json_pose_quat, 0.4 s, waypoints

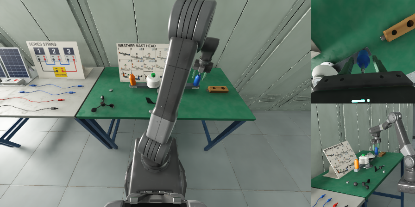R 535 -309 135, 10 -4 -99, -43 -90 -1, 58. Base. Head 0 50. Camera -91 -1 588, 64 0 -77, 0 -100 0
{"arm": {"position": [0.535, -0.309, 0.135], "rotation": [0.009, 0.974, -0.222, 0.051], "gripper": 0.058}, "base": [0.000, 0.000, 0.000], "head": [0.000, 0.871]}

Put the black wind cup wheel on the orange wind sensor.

{"arm": {"position": [0.534, -0.304, 0.209]}}
